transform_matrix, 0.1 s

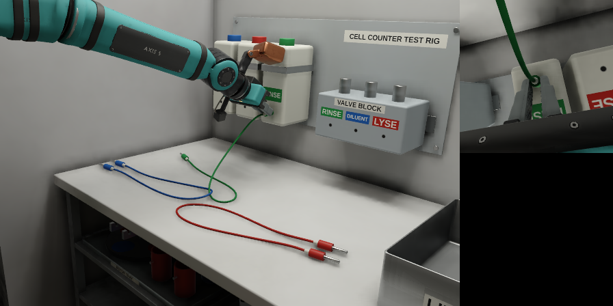R 876 133 179, 81 20 -55, -23 97 0, 13. Camera 167 -813 421, 51 81 -30, 85 -53 3
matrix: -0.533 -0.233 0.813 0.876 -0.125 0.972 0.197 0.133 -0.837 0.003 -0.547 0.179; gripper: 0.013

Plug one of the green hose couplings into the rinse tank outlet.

matrix: -0.540 -0.234 0.809 0.874 -0.127 0.972 0.196 0.132 -0.832 0.003 -0.555 0.178; gripper: 0.000
